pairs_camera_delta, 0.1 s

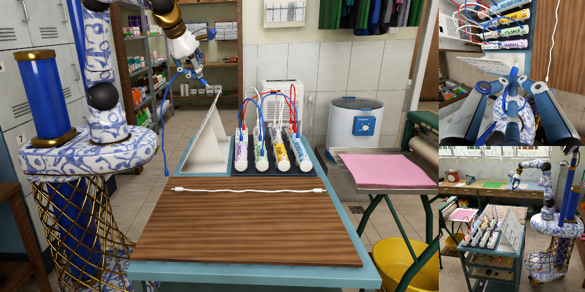R -67 -222 920, 32 57 75, -49 78 -39, 0, tips 0 -8 148, 5 4 147, -8 7 148. Base. Camera 1345, -4 -93 -37

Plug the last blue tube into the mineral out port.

position x=-50 y=-36 z=-28 rotation rx=+8.8 ry=+2.4 rz=+9.3 grip=-1 thumb thumb_x=+0 thumb_y=+8 thumb_z=-4 index index_x=-8 index_y=-5 index_z=-4 middle middle_x=+9 middle_y=-8 middle_z=-6 | base forward=+0 left=+0 turn_left=+0.0
